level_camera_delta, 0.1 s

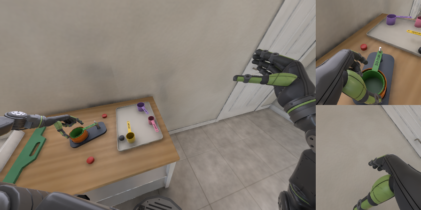R 261 120 299, -65 2 76, 70 -35 62, 96, tips 15 -12 123, 21 106 124, 4 106 125, -13 107 122, -28 104 102. L -488 526 365, 46 87 -15, -29 -1 -96, 56, tips 15 2 124, 15 -96 125, 6 -44 73, -10 -41 63, -22 -40 57. Base. Camera 619, 0 67 74, 100 0 0

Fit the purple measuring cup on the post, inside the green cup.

R500500499500500500500 L527480520501500500499t500500500i500500500m500500500r500500501l500500501 B500500500
